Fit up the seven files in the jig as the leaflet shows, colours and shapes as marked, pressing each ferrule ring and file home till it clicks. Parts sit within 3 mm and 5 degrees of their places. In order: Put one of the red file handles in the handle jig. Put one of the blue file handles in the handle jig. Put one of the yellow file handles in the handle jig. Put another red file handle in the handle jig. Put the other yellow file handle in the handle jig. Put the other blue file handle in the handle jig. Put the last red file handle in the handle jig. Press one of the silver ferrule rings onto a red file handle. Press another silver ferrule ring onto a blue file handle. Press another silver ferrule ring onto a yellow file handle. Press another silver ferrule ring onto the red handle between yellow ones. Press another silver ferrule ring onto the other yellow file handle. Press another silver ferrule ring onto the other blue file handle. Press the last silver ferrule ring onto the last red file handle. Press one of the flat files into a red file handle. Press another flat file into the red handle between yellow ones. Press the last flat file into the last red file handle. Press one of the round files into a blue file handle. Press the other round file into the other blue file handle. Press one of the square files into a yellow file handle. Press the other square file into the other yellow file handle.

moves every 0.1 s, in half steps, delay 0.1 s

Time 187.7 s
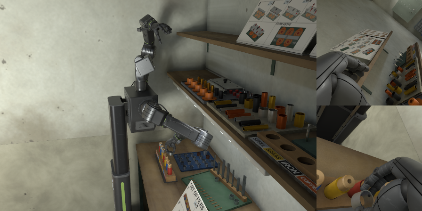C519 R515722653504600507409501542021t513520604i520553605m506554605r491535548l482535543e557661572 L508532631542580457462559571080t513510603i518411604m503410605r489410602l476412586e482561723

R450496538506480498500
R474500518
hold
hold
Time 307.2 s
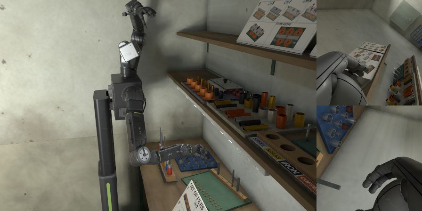C519 R571709610586550493512493599033t512516604i520562605m506562605r492534555l482533550e474670545 L487510627540580455465559573080t513510603i518411604m503410605r489410602l476412586e465539719

R613552435486524497500
R608558441488524497500
R600564448490524496500
R586566458494522498500
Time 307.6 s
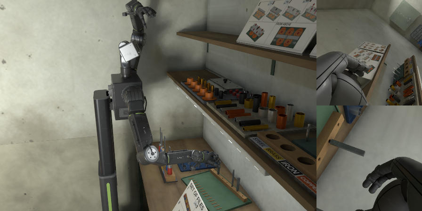C519 R588716600585548479524499597033t512516604i520562605m506562605r492534555l482533550e484672551 L487510627540580455465559573080t513510603i518411604m503410605r489410602l476412586e465539719

R569562469496518498500
R543542482498512498500
hold
R504508498
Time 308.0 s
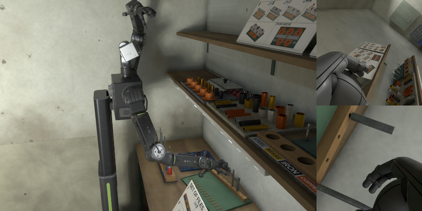C519 R601727593583546469535502594033t512516604i520562605m506562605r492534555l482533550e493674562 L487510627540580455465559573080t513510603i518411604m503410605r489410602l476412586e465539719

hold
hold
hold
R514516497498500502500t501505500i500495500m500495500
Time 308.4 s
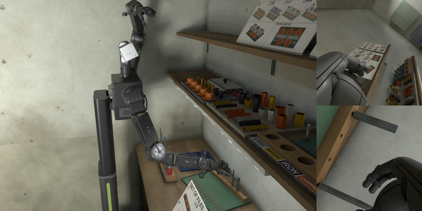C519 R602728593583546468535502594033t512516604i520562605m506562605r492534555l482533550e494675563 L487510627540580455465559573080t513510603i518411604m503410605r489410602l476412586e465539719

R528534495496500502500
R532540491t501505500i500495500m500495500
R526532491t500504500i500495500m500495500
R514520495t500504500i500495500m500495500
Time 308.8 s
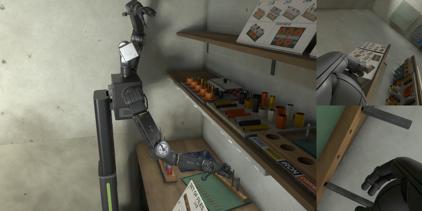C519 R606733592583546467535504594022t513521604i520557605m506556605r492534555l482533550e499674566 L487510627540580455465559573080t513510603i518411604m503410605r489410602l476412586e465539719

R506510498t500504500i500495500m500495500
Rt500504500i500495500m500495500
Rt500504500i500495500m500495500
Rt500505500i500495500m500495500
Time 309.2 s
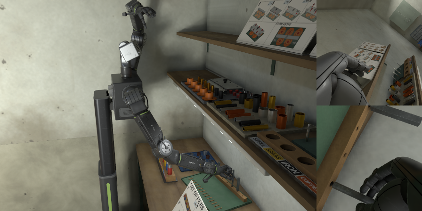C519 R608735591583546467535504594013t513525605i520551605m506551605r492534555l482533550e503672569 L487510627540580455465559573080t513510603i518411604m503410605r489410602l476412586e465539719

R498498500t500505500i499494500m500495500
Rt500501500m500495500
Rt500505499i499498499m499498499
Rt501512496i499496498m499497497r500500499l500500499
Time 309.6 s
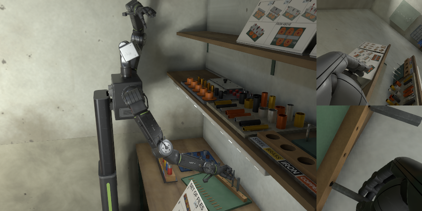C519 R608735591583546467535504594006t513527605i520546606m506546606r492534555l482533550e503672569 L487510627540580455465559573080t513510603i518411604m503410605r489410602l476412586e465539719

Rt502518493i499494497m499495496r500500497l501500498
R496486500
R496464502t501515495i498491497m499492497l501500498
R484444511r500500498l501500498
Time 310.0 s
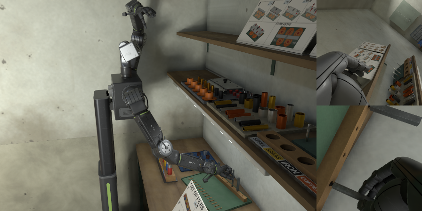C519 R607734591582546467535504594004t513530604i521547606m505547605r492534553l482533548e503672569 L487510627540580455465559573080t513510603i518411604m503410605r489410602l476412586e465539719

R469434523498496498500i498490496r500500498
R448432536496492498500r500500498l500500498
R430436547496490498500e431516471
R414438558494488498500i498493497r500500498l500500498e423518477
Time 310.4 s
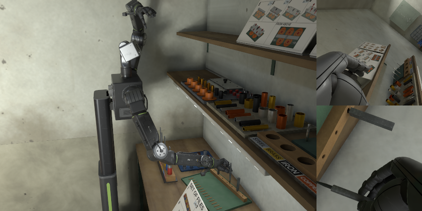C519 R602724595583546469533505594004t512529605i521546605m504546605r492534550l483533546e496673562 L487510627540580455465559573080t513510603i518411604m503410605r489410602l476412586e465539719

R405440566494486498500e421518483
R399440570494484498500e423514485
R395442571494484498500t502516494r500501499l500501499
R391444569496486500500
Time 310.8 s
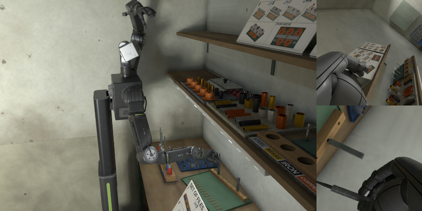C519 R589715604585544473526508596004t512529605i521546605m504546605r492534549l482533544e483676559 L487510627540580455465559573080t513510603i518411604m503410605r489410602l476412586e465539719

R387448565498486500500
R383452561500486502500
R378456557500488502500i497492497m500492496r500501499l500501499
R376460553502490504500
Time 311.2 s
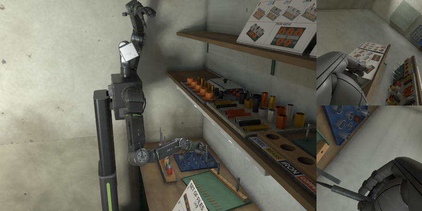C519 R568705617587544480517510598003t512530604i521546605m504546606r492535548l482534543e471677557 L487510627540580455465559573080t513510603i518411604m503410605r489410602l476412586e465539720

R374462548502490504500
R372466544504490504500
R368472540506492506500
R365478536508494506500
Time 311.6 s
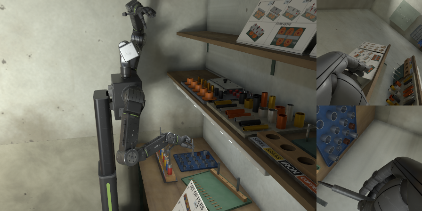C519 R548699625587547486512509599004t512530604i519547606m504546606r492536547l482535543e457677557 L487510627540580455465559573080t513510603i518411604m503410605r489410602l476412586e466539720

R363482534508494508500
R365494532508492508500
R369508532508492508500
R387530527508492508500
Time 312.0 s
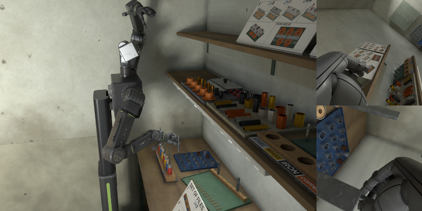C519 R528697630586550491508505600004t512530604i519547606m504546606r492536547l482535543e439672558 L487510627540580455465559573080t513510603i518411604m503410605r489410602l476412586e466539720

R415550520506492506500
R446554512504494504500
R474538505
hold
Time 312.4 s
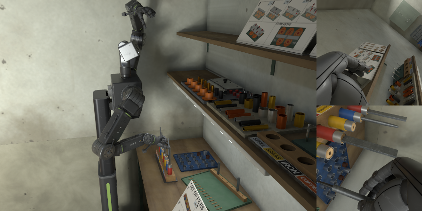C519 R512703634584554496504501600004t512530604i519547606m504546606r492536547l482535543e427666559 L486510627540580455465559573080t513510603i518411604m503410605r489410602l476412586e466539720

hold
Rt501514495
hold
hold
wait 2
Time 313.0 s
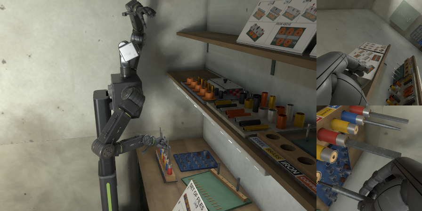C519 R511706634584554497503501600004t512530604i519547606m504546606r492536547l482535543e426665559 L487510627540580455465559573080t513510603i518411604m503410605r489410602l476412586e466539720

R500500500
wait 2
R502502504
R502504508
R502506508
R500508506
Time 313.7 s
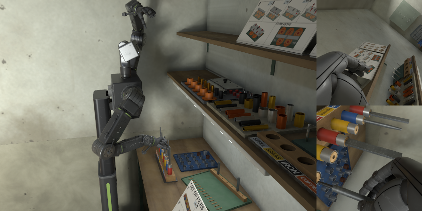C519 R512706635584554497503501600004t512530604i519547606m504546606r492536547l482535543e426666560 L487510627540580455465559573080t513510603i518411604m503410605r489410602l476412586e466539720

R498508502
R498508500
R498510500
R500510500
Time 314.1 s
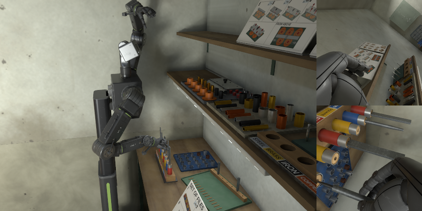C519 R512708635584554497503501600004t512530604i519547606m504546606r492536547l482535543e426666560 L487510627540580455465559573080t513510603i518411604m503410605r489410602l476412586e466539720

R500508500
hold
hold
hold
R498508498502500500500t501517493i498489495m500490494
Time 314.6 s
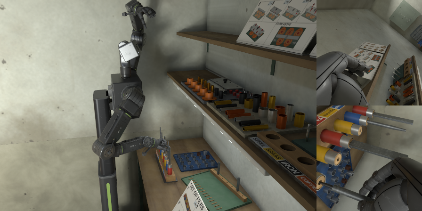C519 R512709635584554497503501600004t512530604i519547606m504546606r492536547l482535543e426667561 L487510627540580455465559573080t513510603i518411604m503410605r489410602l476412586e466539720

R496516498504500498500t503527487i497484493m500486491l500500501
R496524496t503530485i497483492m499485490
R496526496504500496500t504530485
R496524496504500498500
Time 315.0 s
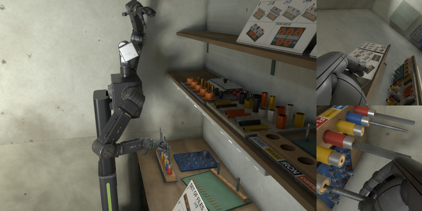C519 R511712635585553498503499600003t511530604i518546605m505545604r492536547l482535543e426666561 L487510627540580455465559573080t513510603i518411604m503410605r489410602l476412586e466539720

R498520498m499486492l500500499
R500516500t504527487i498485493m499488493r499501499
R502514500t503522491i499488495m499491495
R502512500m501490494
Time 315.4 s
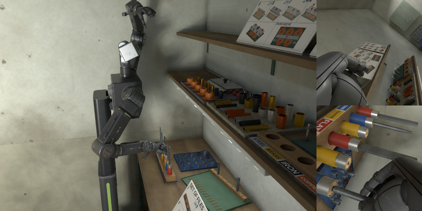C519 R511715634585553499503497600002t511530604i517546605m502545604r491536547l481535543e425666562 L487510627540580455465559573080t513510603i518411604m503410605r489410602l476412586e466539720

R502514500m502489494
R502516498t504524489i498486494
R502518498t505528487i497485493m498488493
R502518496t506531485i497485493m497487493
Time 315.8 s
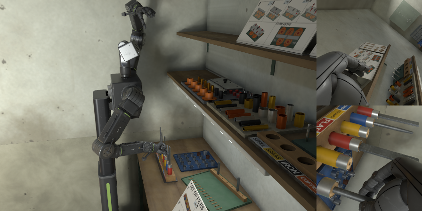C519 R511716635585552499503497600002t510530604i520545605m507545604r491536547l481535542e425667563 L486510627540580455465559573080t513510603i518411604m503410605r489410602l476412586e465539720

R502518498t508530485m498486492
Rm501485491
Rt511530485i500483492
R502512498
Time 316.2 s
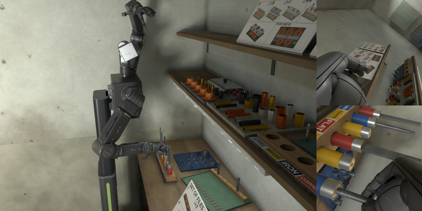C519 R511717635585552499503497600002t506530604i515546605m504545605r491536547l481535542e425667563 L486510627540580455465559573080t513510603i518411604m503410605r489410602l476412586e466539720

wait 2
R502510496t512530485i495485493m500488493
R502508498t506516494i497492497m500494497
R500502500t499500500i501500500m499500500
R500500502t500499500i501500500m500501500
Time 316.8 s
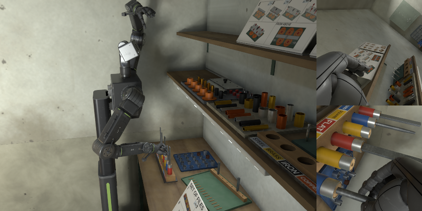C519 R512717635585552499503497600001t507530604i521545605m504543604r491536547l481535542e426667563 L486510627540580455465559573080t513510603i518411604m503410605r489410602l476412586e465539720

R500498500t500499500i500501500m500502500
R496486500498502500500t501499500i500502500m500502500
R490468500498506498500t501498500i500502500m500503500
R486442505498514498500t503492500i501510499m500510500r500499503l500499503
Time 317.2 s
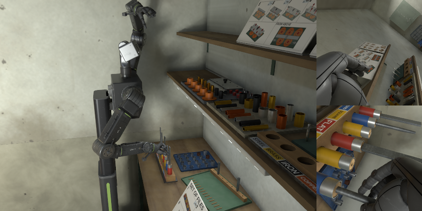C519 R511716635585553498504498600006t507528604i522548605m504545604r491536547l481535542e425667563 L487510627540580455465559573080t513510603i518411604m503410605r489410602l476412586e465539719

R486418505498524498500t504488500i500514500m501516501
R494402502498534498500i499512500r500498506l501499505e412454594
R508394494496540498500t503495500i498507500r500500503l501500502e420454604
R535406478492540498500m501503500r500501503e460480584
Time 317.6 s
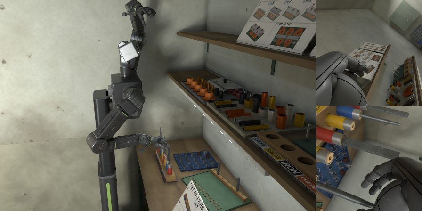C519 R510703635584552486517499598031t511517604i521561605m505561605r491535551l482534547e415662571 L487510627540580455465559573080t513510603i518411604m503410605r489410602l476412586e466539719

R566426459490536500500i499501500r500500502l500500501e516524539
R592454442490532500500r500500502e572564493
R609478431490526500500e614586455
R617496427490522500500r500500501l500500501e643586430
